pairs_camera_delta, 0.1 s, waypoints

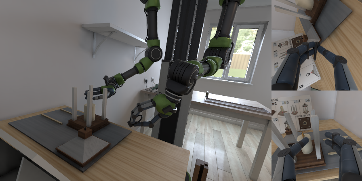R -224 32 664, -55 28 -78, -83 -21 51, 43, tips 0 -30 145, 12 29 147, -12 30 146. L 1 110 476, -86 50 7, 50 81 31, 5, tips 0 10 145, 12 -12 148, -12 -11 147. Base. Camera 314, 11 -97 -20

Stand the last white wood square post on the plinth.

R: position x=+0 y=+0 z=+0 rotation rx=-0.1 ry=+0.4 rz=+0.8 grip=+2 thumb thumb_x=+0 thumb_y=-1 thumb_z=+0 index index_x=+0 index_y=+1 index_z=+0 middle middle_x=+0 middle_y=+1 middle_z=+0 | L: position x=+0 y=-1 z=+0 rotation rx=-0.1 ry=-0.3 rz=+0.3 grip=-5 thumb thumb_x=+0 thumb_y=-30 thumb_z=-19 index index_x=+0 index_y=+27 index_z=-15 middle middle_x=+0 middle_y=+26 middle_z=-14 | base forward=+0 left=-1 turn_left=+0.0
